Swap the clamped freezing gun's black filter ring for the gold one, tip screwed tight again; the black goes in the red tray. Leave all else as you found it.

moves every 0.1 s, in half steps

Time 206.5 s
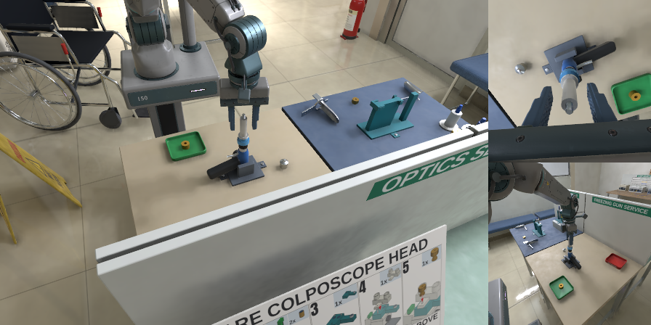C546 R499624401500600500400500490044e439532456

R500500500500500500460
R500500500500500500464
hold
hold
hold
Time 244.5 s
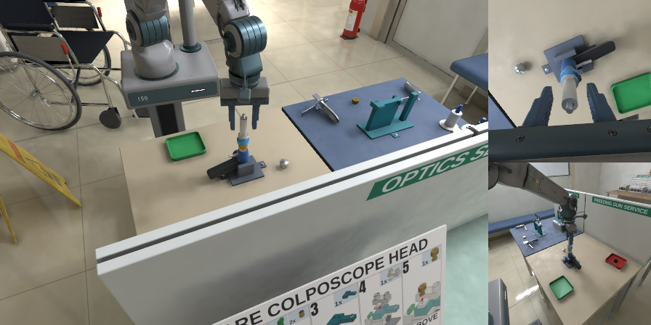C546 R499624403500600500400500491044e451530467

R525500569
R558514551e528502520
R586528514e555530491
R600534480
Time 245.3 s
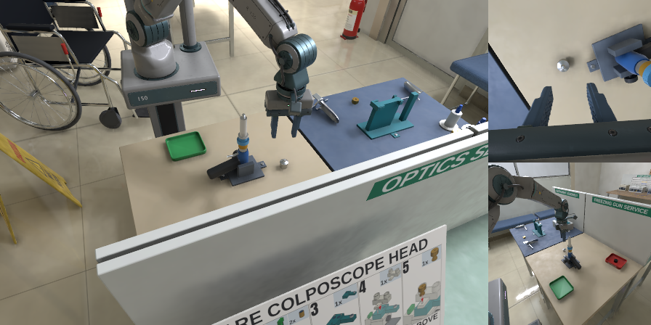C546 R527637407499600500400499491044e469544462

R514594493
R503572499
R498540499
hold
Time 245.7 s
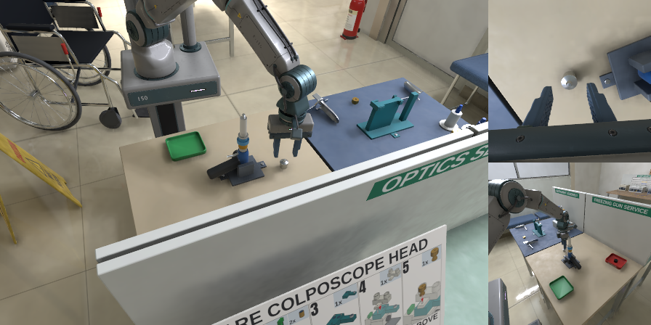C546 R529653406500600500400500491044e473552458

R500500500
hold
hold
hold
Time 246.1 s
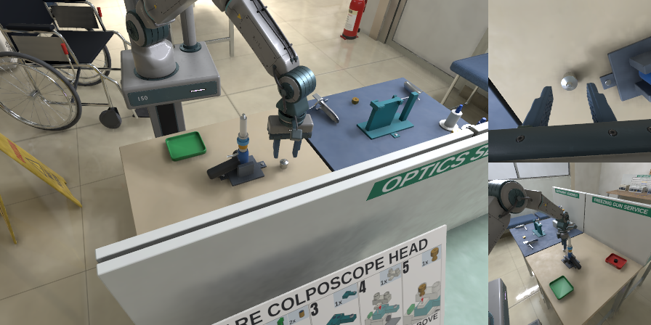C546 R529653406500600500400500491044e473552458

R500526500e511512501
R501550503
R501556503
R500540500
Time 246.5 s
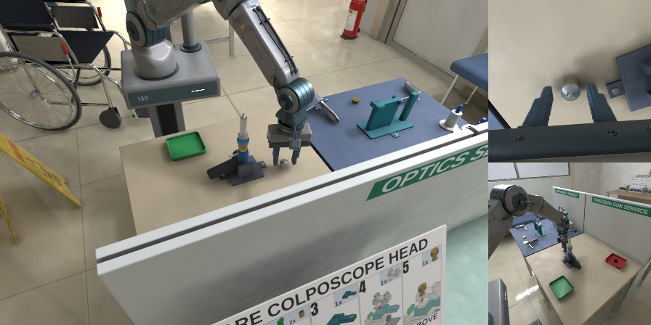C546 R530662406500600500400500491044e476555457

R498522499
hold
hold
R497498501500500500460
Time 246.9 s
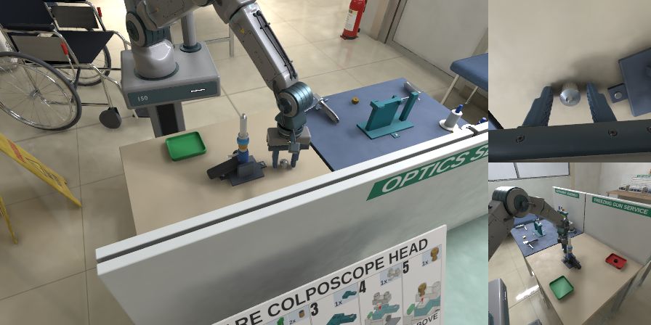C546 R529663406500600500400500491044e476557456

R499500502500500500460
R500500500500500500465
hold
hold
hold
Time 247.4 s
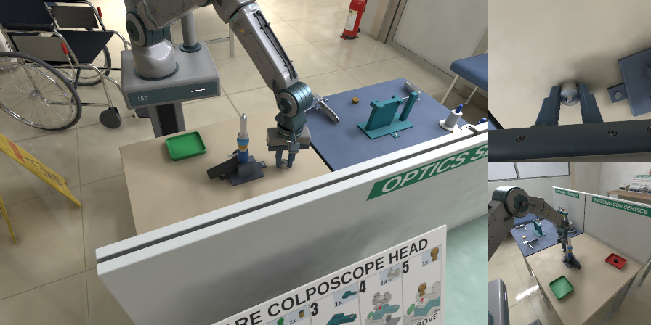C546 R529663406500600500400500491023e476557456

R500472500500496500500
R498442499500494500500
R492410498500492500500
R481400498500490500500
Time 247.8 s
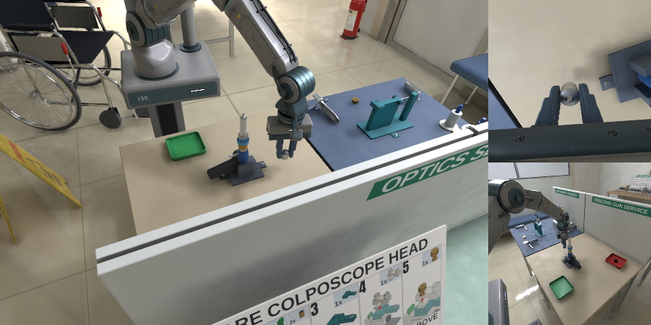C546 R528651406500600500401500486023e473552458

R471394495500488500500e460444523
R459398494500488500500e459446523
R452400493500488500500e453448520
R449402491502488501500e451452519
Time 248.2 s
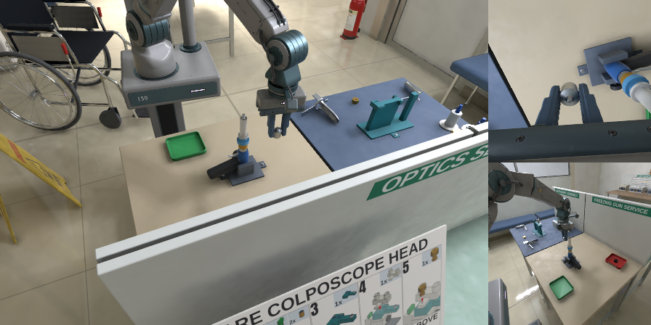C546 R520629405500600499403500477023e464540463

R448404493502488501500
R446406492500490500500
R440410492500490500500
R434416489500488500500
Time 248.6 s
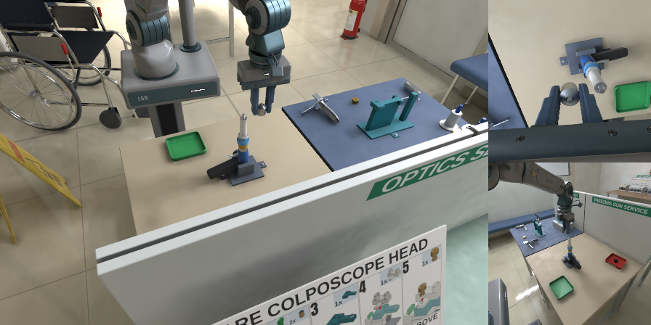C546 R508610403500600500405500470023e454531467

R436438490502490501500
R446460492502494501500
R469482495500496500500
R488494497
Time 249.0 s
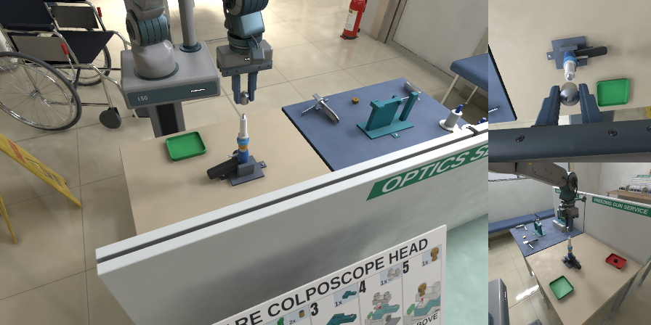C546 R499603402500600500406500465023e447527470

hold
R500500500
R500502500
R500518500500492500500
R501534498500484500500
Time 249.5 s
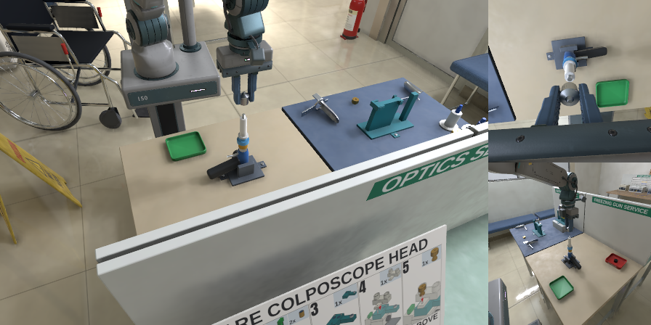C546 R499604402500600500407500464023e447527469

R499540497500482500500
R498534499500484500500
R500528500500488500500
R500522500
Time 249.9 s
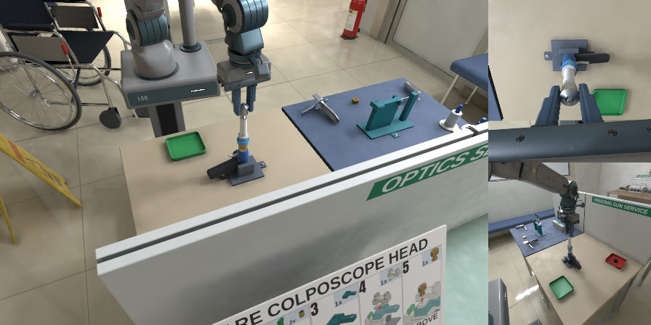C546 R499612401500600500412500453023e447528467

R500512500500498500500
hold
R500500500
hold
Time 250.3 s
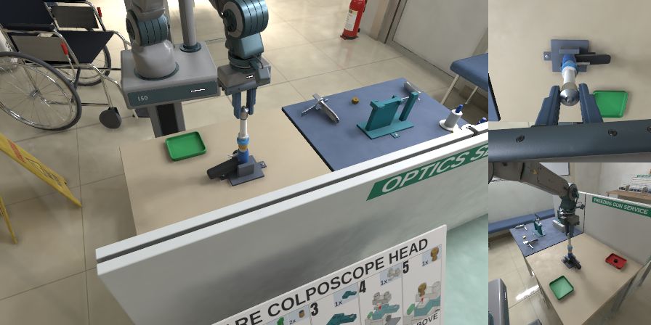C546 R499613401500600500412500452023e447528467

R500500500500508500500
R500500500500546500500
R500500500500588500500e519500516
R500500500500610500500
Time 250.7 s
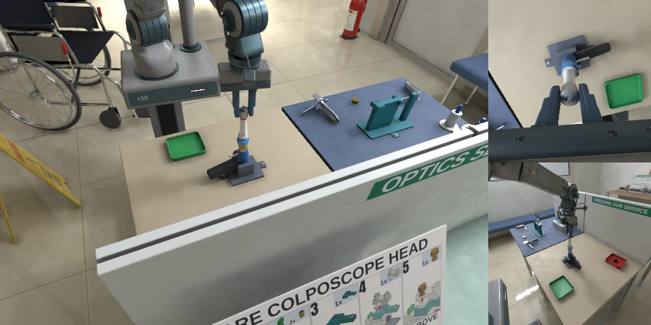C546 R499613401500600500400500492023e449528468

R500500500500614500500
R500500500500614500500
R498500499499614502500
R498500499499614502500
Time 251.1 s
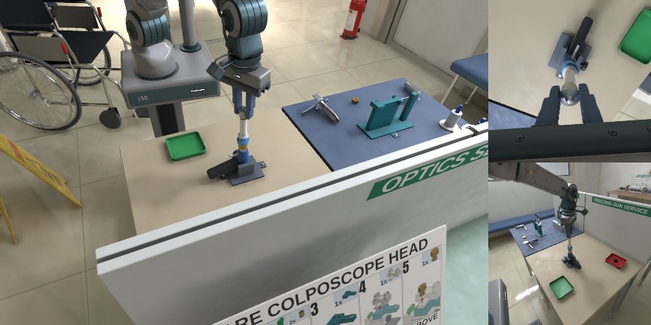C546 R499613401500600500425500567023e453528471

R498500499499616502500
R498500499499616502500e525506516
R498500499499616502500
R498500499499614502500
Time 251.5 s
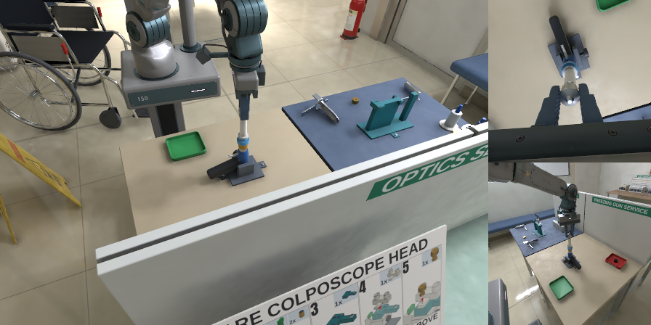C546 R499613401500600500499500600023e457529474

R500500500499614502500
R500500500499616502500
R500500500500616500500e528508515
R498500499500614500500
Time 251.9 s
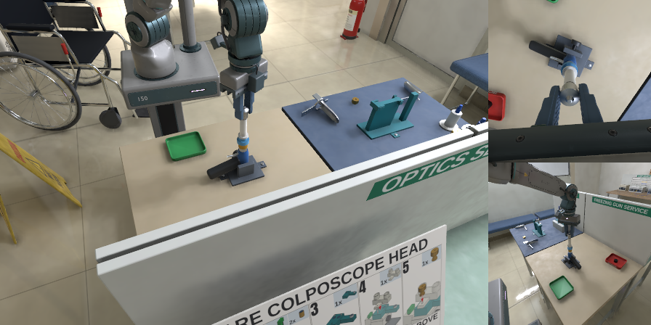C546 R499614401500600500572500569023e462530477

R498500499499614502500
R498500499499616502500
R500500500499616502500
R500498500499614502500e530514516
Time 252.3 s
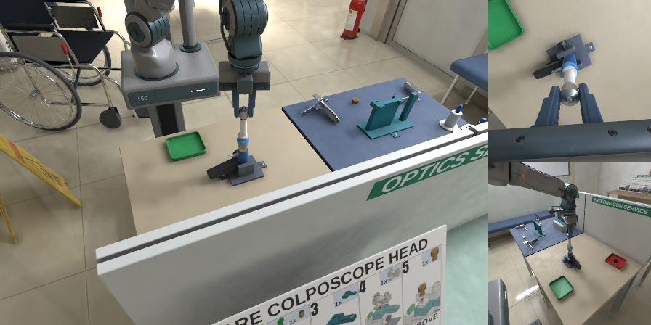C546 R499614401500600500600500494023e466532479

R500498500499614502500
R500498500499616502500
R500498500499616502500e533518515
R500498500499614502500
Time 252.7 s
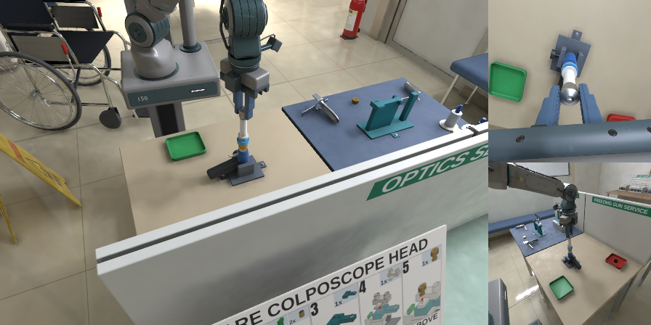C546 R499614401500600500564500423023e473535483

R500498500499614502500
R500498500499614502500e533524513
R500498500499616502500
R500498500499616502500
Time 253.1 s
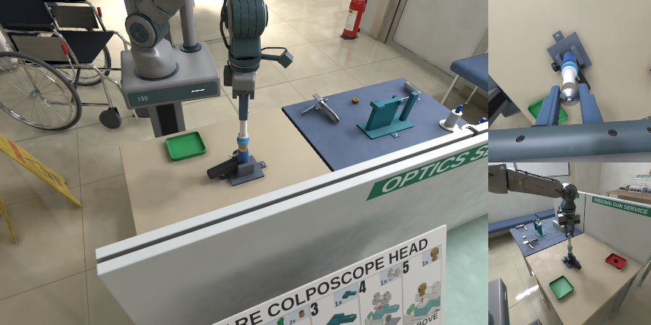C546 R499614402500600500487500401023e479540486

R500498500498614499500e534528512
R501498498497614501500
R501498498497616501500
R499498497497616501500
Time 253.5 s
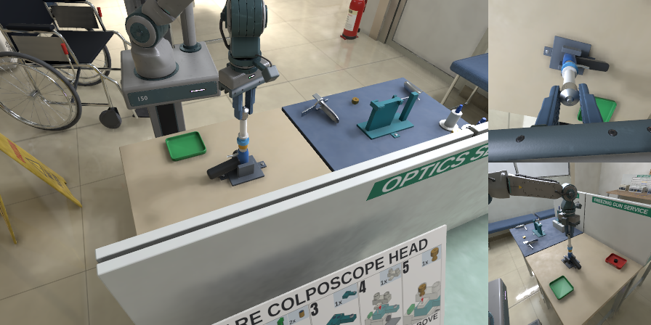C546 R499614402500600501418500442023e486546487

R499498497497608501500
R499498497497570501500
hold
hold
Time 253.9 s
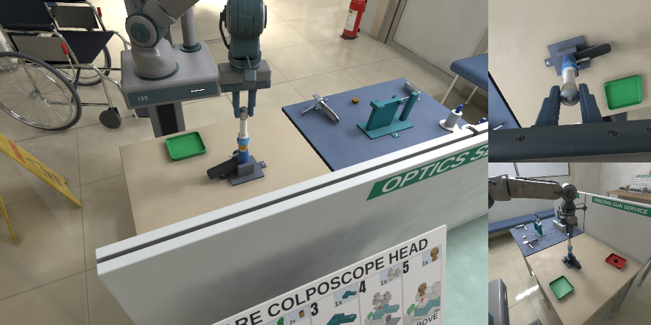C546 R499614402500600501402500480023e489550488

hold
R501498498500500500512
hold
hold
R497500501
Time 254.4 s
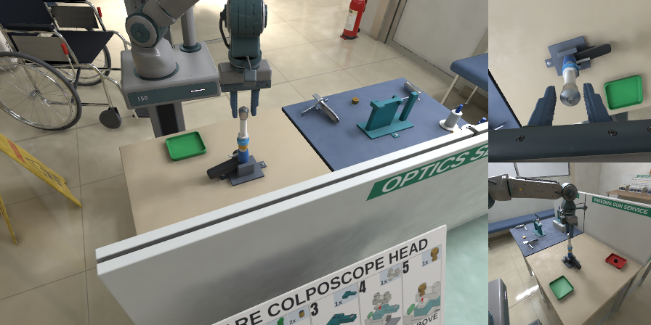C546 R499614401500600501402501480035e489549488

R497500501499474502500e498498504
R498500499500432500500
R500500500500398500500
R500500500500386500500
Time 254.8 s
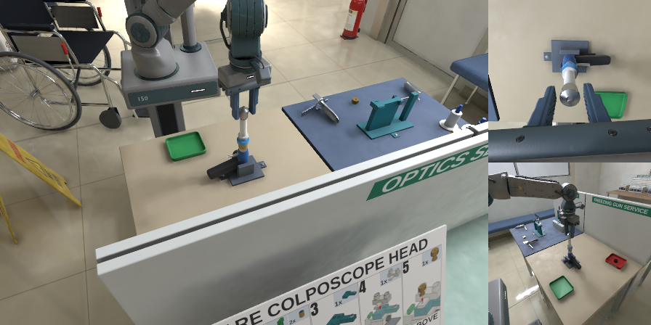C546 R499614401500600500418500442035e486547488

R499500502500384500500e472472494
R500500500500386500500
R498500499501386498500
R498498499501386498500
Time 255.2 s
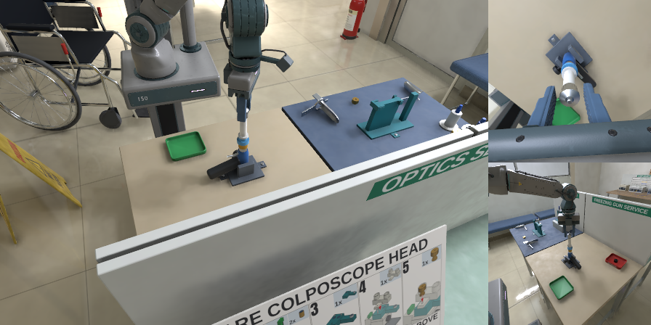C546 R499614401500600500486500401035e480541486

R500500500500384500500e472478489
R502500501500384500500
R500500500502384501500
R498498499500386500500
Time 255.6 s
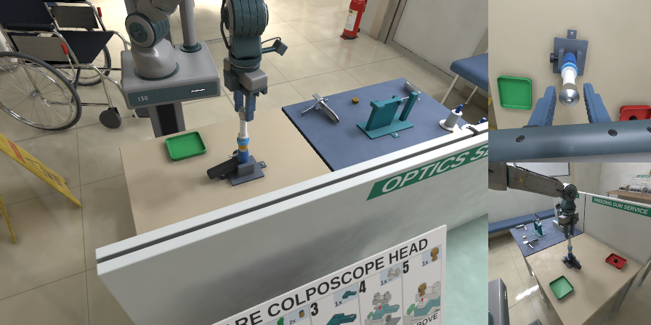C546 R499614401500600500564500423035e473536483

R498500499500386500500
R499500502500386500500e475486486
R500500500502384501500
R500500500502384501500
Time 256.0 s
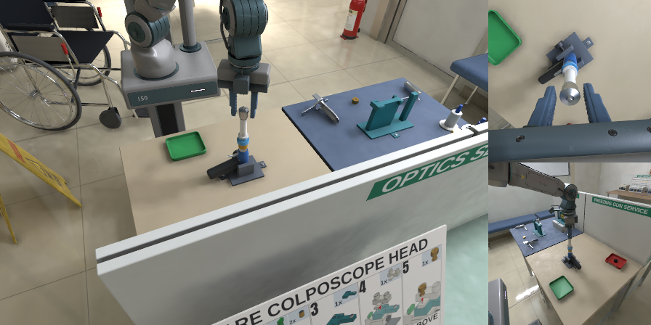C546 R499614401500600500600500494035e468533480

R500500500501386498500
R498498499501386498500e476490489
R499500502500386500500
R500500500500384500500
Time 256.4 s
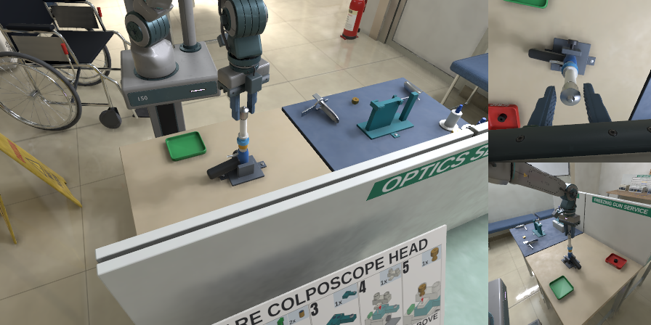C546 R499614401500600500572500569035e463531477

R500500500500384500500
R498500499500386500500
R502500501501386498500
R500500500501386498500e484496488
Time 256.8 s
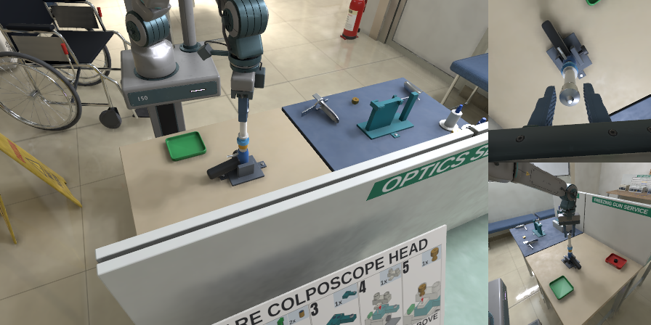C546 R499614401500600500499500600035e457529474

R498500499500384500500
R502500501500384500500
R500500500500386500500
R498500499500386500500
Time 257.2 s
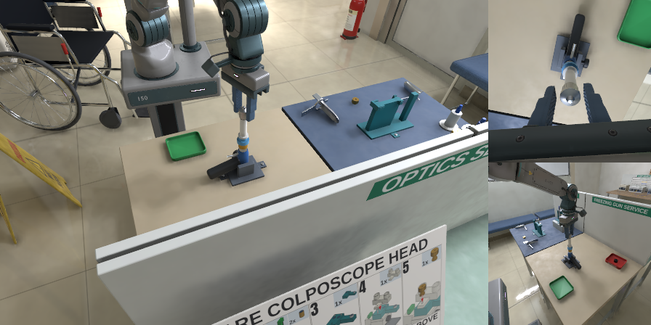C546 R499614401500600500426500567035e453529471

R500500500500384500500
R500498500501384498500e485500489
R500498500501386498500
R499500502501386498500
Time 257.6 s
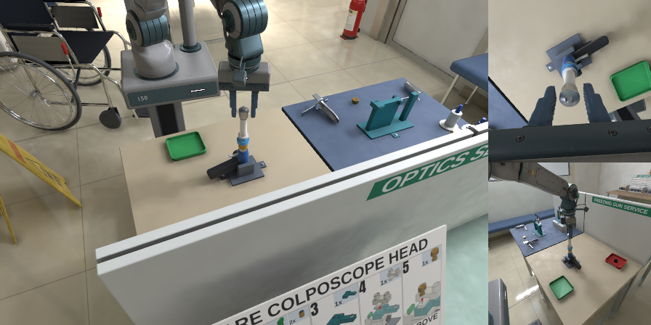C546 R499614401500600500400500491035e450528469

R500500500500410500500
R498500499500452500500
hold
hold
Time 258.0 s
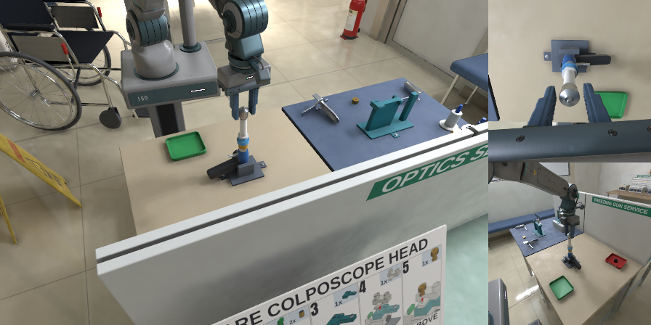C546 R499614401500600500413500451035e448528467

R500500500500502500465
hold
hold
hold
hold
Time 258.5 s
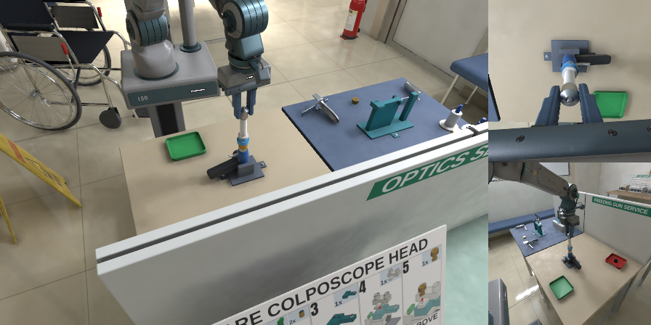C546 R499614401500600500412500452023e448528467

hold
R500500500500546500500
R500500500500592500500
R500500500500614500500
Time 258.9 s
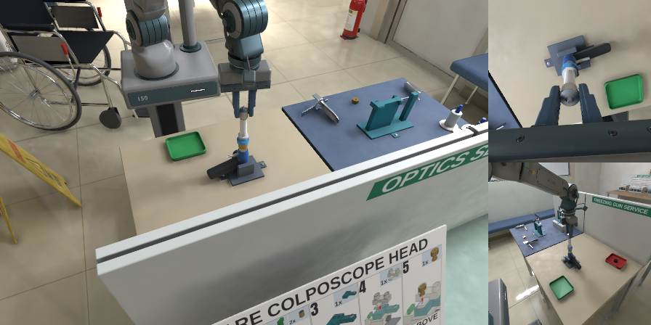C546 R499614401500600500400500491023e449528468

R500500500500614500500
R500500500499614502500e525502518
R500500500499616502500
R500500500499616502500
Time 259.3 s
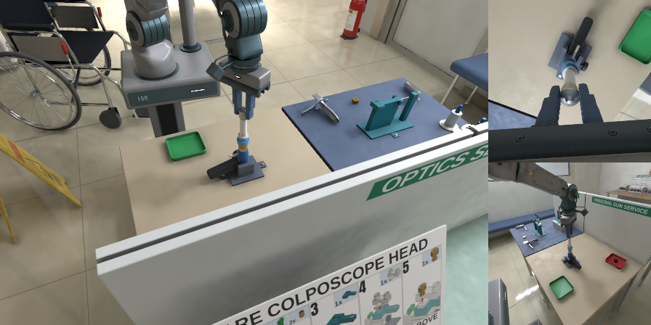C546 R499614401501600500426500567023e453529471

R500500500499616502500
R500500500499614502500
R500500500499614502500
R500500500500616500500e526506515
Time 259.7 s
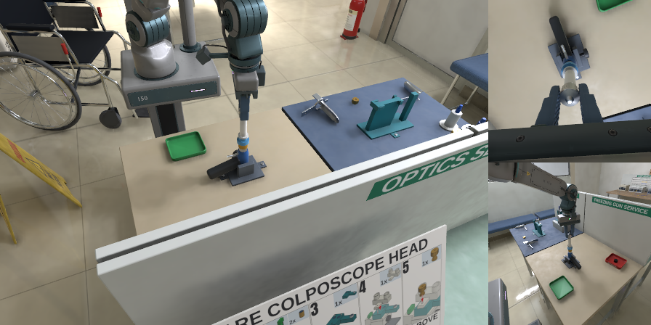C546 R499614401500600500498500600023e457529474

R500500500500616500500
R500500500500616500500
R500500500500614500500
R500500500500614500500
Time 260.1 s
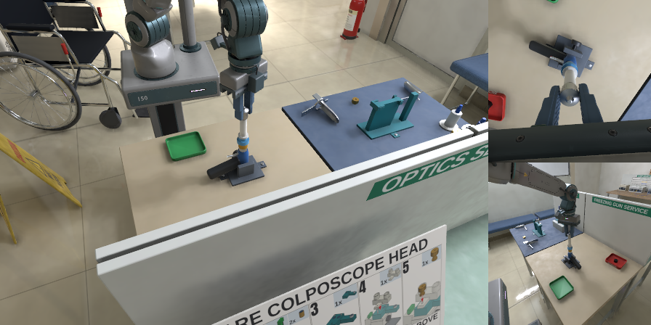C546 R499614401500600500572500569023e461530477

R500500500500616500500e528512515
R500500500500616500500
R500500500500616500500
R500500500500616500500
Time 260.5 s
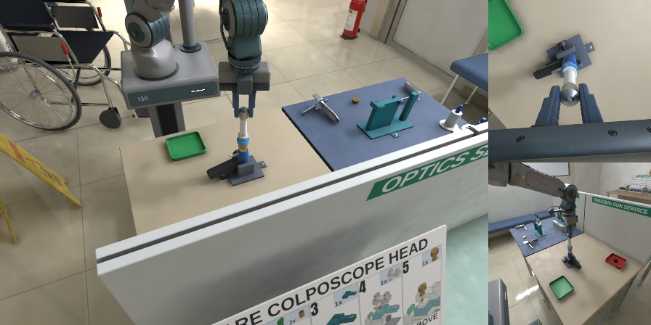C546 R499614401500600500600500494023e467532480

R500500500500614500500e533514515
R500500500500614500500
R500500500499616502500
R500500500500616500500
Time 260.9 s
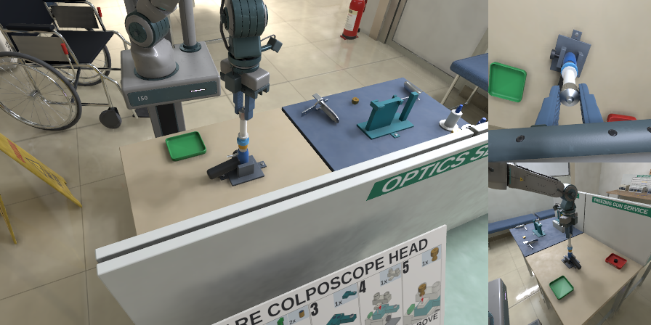C546 R499614401500600500563500422023e473535483

R500498500500614500500
R500498500500614500500e535526514
R500498500500616500500
R500498500499616502500
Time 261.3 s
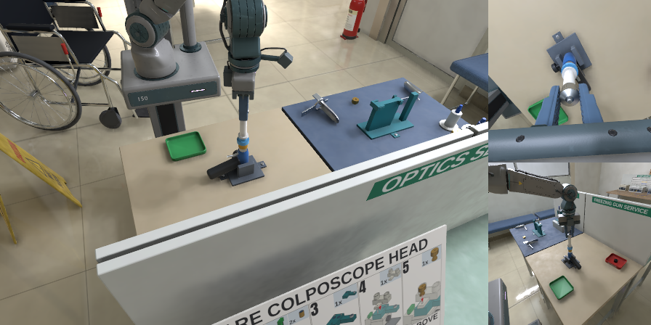C546 R499614401501600500486500401023e480540486

R500498500499614502500
R500498500500614500500
R500498500500616500500
R500498500500616500500e533534509
